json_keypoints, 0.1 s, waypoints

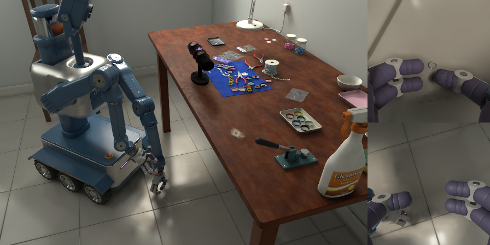R 551 -101 323, 57 33 -75, 50 -87 0, 37, tips 0 -28 130, 12 26 131, -12 26 131. L 471 15 -1, 0 -3 -100, 17 98 -3, 11, tips 0 15 129, 12 -13 130, -12 -14 130. Camera 1230 -1018 1411, -40 71 -58, 88 48 -2
{"right": {"points": [482.6, -141.0, 412.9, 537.2, -76.9, 322.8, 565.5, -126.0, 322.8], "thumb": [0.0, -27.8, 129.9], "index": [11.5, 26.0, 131.1], "middle": [-11.5, 26.0, 131.1]}, "left": {"points": [471.8, 18.7, 119.1, 474.1, 30.5, -1.3, 468.6, -0.3, -0.4], "thumb": [0.0, 14.8, 128.7], "index": [11.5, -13.4, 130.3], "middle": [-11.5, -13.8, 130.4]}}

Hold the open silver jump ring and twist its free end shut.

{"right": {"points": [481.6, -141.1, 412.1, 537.3, -76.7, 323.0, 565.7, -125.6, 323.4], "thumb": [0.0, -27.9, 129.9], "index": [11.5, 26.1, 131.0], "middle": [-11.5, 26.1, 131.0]}, "left": {"points": [470.1, 23.4, 118.9, 472.3, 34.9, -1.7, 466.5, 1.7, -0.3], "thumb": [0.0, 16.5, 129.8], "index": [11.5, -13.7, 130.9], "middle": [-11.5, -15.2, 130.3]}}
